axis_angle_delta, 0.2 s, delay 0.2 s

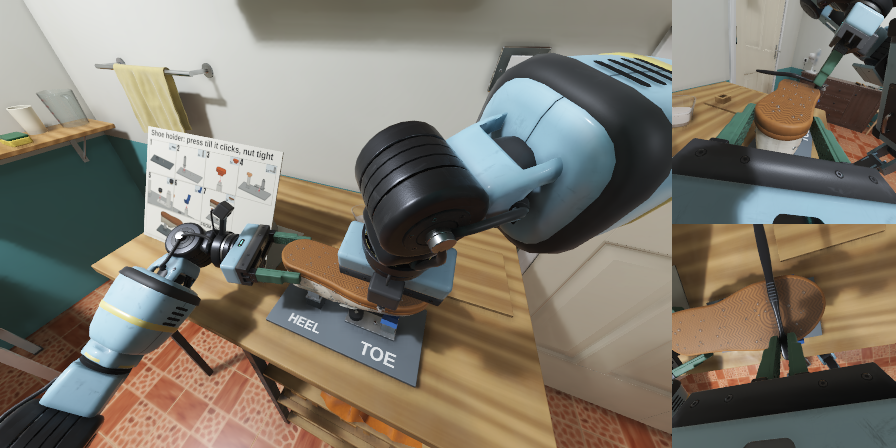R 407 -93 178, 26 -10 -96, -46 -89 -3, 12. L 516 34 140, -22 -97 -1, -97 23 -3, 76. Base. Camera 217 -7 466, 77 -7 -64, -8 -100 0

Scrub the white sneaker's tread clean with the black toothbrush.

right position: 0.9 -0.6 -0.2; rotation: 0.28 0.96 -0.01 0.4; gripper: 0.0
left position: 0.0 -0.1 0.0; rotation: 0.09 0.96 0.27 0.6; gripper: 6.6
base: 0.0 0.0 0.0
